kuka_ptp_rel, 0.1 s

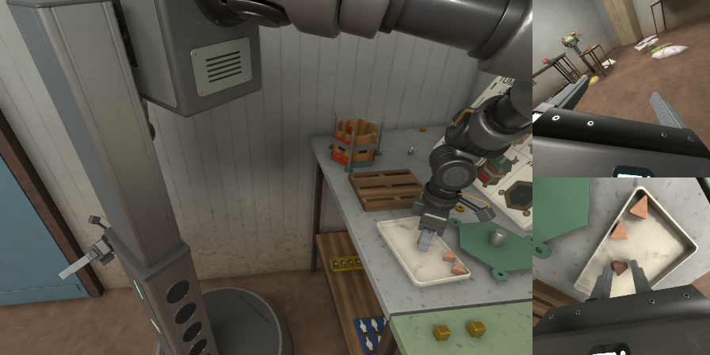R joints 66 67 -117 101 -43 -17 15, 338 -483 877, 0 0 -100, -97 -23 0, 33. L joints -4 -4 137 17 58 39 -159, -285 219 747, -99 -1 -14, 8 77 -63, 110. Torso joints 930. Base. Camera -263 -580 1422, 57 59 -57, 70 -72 -5

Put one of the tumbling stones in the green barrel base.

R: GRIP(0.0)
